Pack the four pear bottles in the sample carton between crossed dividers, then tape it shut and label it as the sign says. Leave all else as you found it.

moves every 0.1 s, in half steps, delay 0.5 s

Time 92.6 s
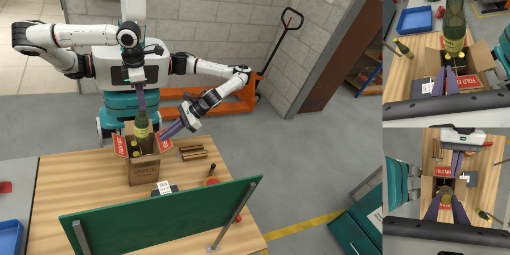C543 R480641426516599504527499404030e396589422 L504678417435573479468499595000e584634497

hold
L500500500
R500498500
R500502500
R499522502
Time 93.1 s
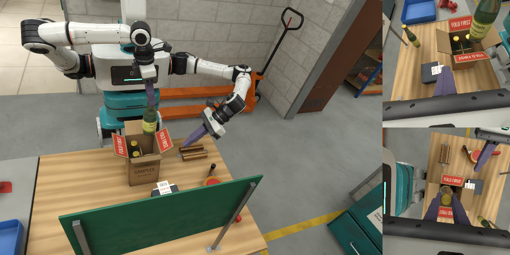C543 R484643434516599505532499405030e399588423 L524678413438576480469500595000e585635498

R497544500
R497558500
R497564500
R499568502502500501500e503516487
R502564504e506514489
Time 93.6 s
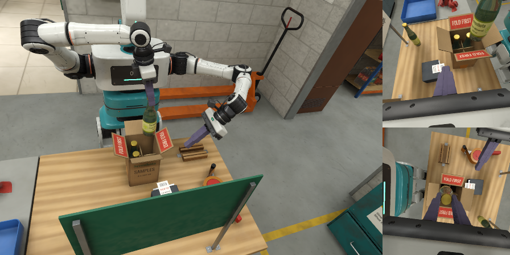C543 R484645434516599505532499405030e399588423 L524678413439576480469500595000e585635498

R502558504e509514489
R501552506e507512490
R500544503e507512490
R500538500e507512490
R498546499e507514490
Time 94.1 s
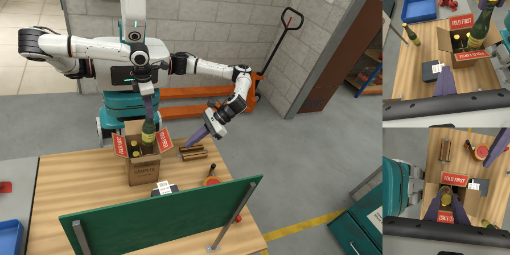C543 R484664434517598505532500405030e399593418 L524679413439576480469500595000e585635498

R498558499e509516489
R498568499e514520485
R498574499e517524485
R500574500e520524487
R497568500e520524487
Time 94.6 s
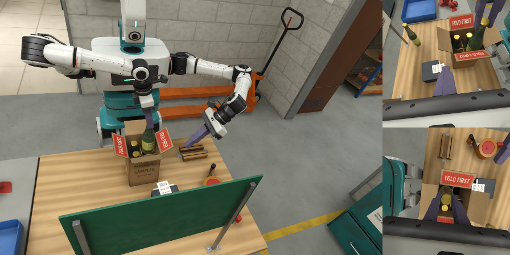C543 R484678435516599505532500405030e401597415 L524678413439576480469500595000e585635498

R497550500e516518489
R497534500e512512494
R500524500e508510496
R500522500500500500510e507508498
R500512500500500500509
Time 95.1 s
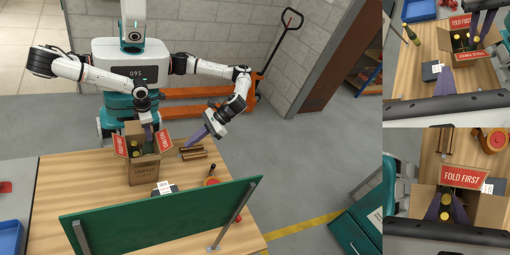C543 R484698434516598505532500405030e406603412 L524678413439576480469500595000e585635498

hold
hold
R500498500
R500480500
R500456500
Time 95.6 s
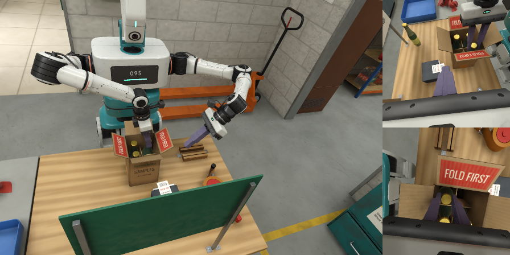C543 R484705434516598505532500405040e408606410 L524678413439576480469500595000e585635498

R498436499
R498422496500502500503
R498420486502510497500
R496426469504522495506
R487446437502536494500e451482511
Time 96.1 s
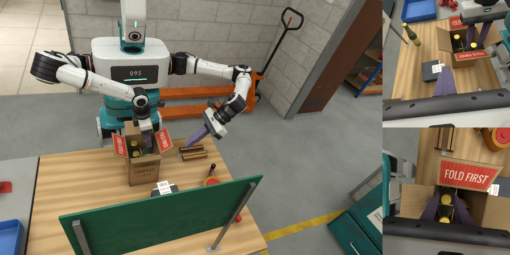C543 R484701434516599505532500405039e407604411 L524678413439576480469500595000e585635498

R481468410500548493510e450488510
R476484393499554494500
R473492387496554495503
R473496384492550497500
R470500384491548496503
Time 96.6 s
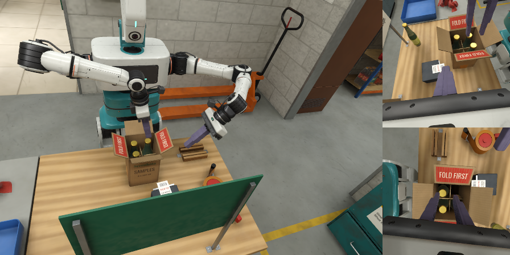C543 R482681426521598503516500401045e396598414 L524678413439576480469500595000e585635498

R467504384489546494500e484498505
R466506386489546494503
R466506386488546496500
R466510386489544494500
R466512386488542493500e497522485
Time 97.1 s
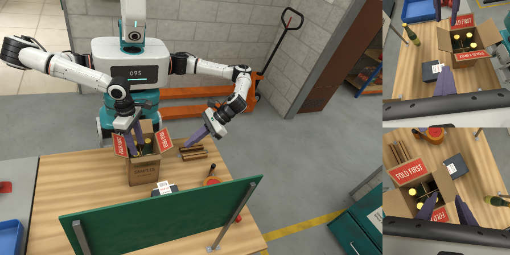C543 R475678395524596489467497406055e386599415 L524678413439576480469500595000e585635498

R463516386486542492500e498528483
R464518389487544490500e496538479
R466520393489542489503e500540477
R470522407490538487500
R479522426493534487500e504532485
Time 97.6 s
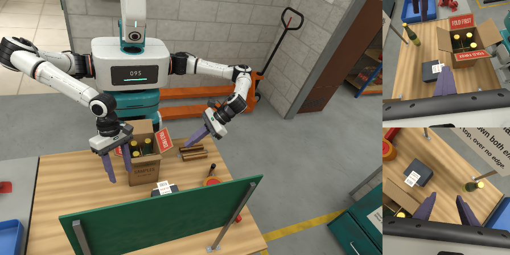C543 R465681364521593470430492429058e384602413 L524678413439576480469500595000e585635498

R488518450496524489500e501534486
R491514468497516490500e497524490
R497506485e498510496
R501502496498502499500
hold
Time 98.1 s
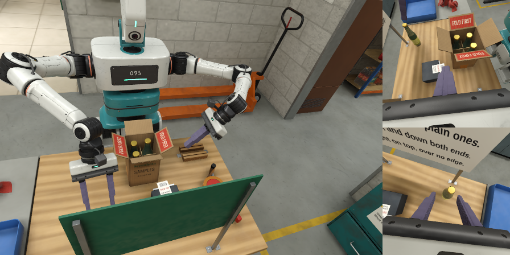C543 R457687337516588455408497461061e384612408 L524679413439576480469500595000e585635498

hold
R501520496500500500497
R502540491500500500495
R503548490
R504546488
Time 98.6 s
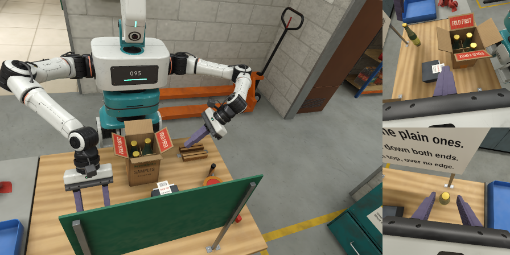C543 R455689332516587452405500468061e384615407 L524678413439576480469500595000e585635498

R504544491
R504540491
R503534490
R502530491
R501516496
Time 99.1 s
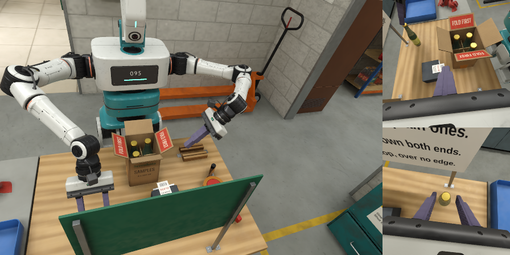C543 R456698330516587453405500468056e387620404 L524678413439576480469500595000e585635498

hold
hold
R500500500500500500460
R500500500500500500460
R500500500500500500460
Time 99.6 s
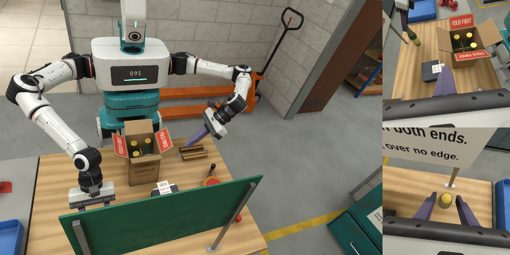C543 R457707328516587453405500468056e389625403 L524678413439576480469500595000e585635498

hold
R500500500500500500460
R500500500500500500470
R500496500
R500478500
R500454503
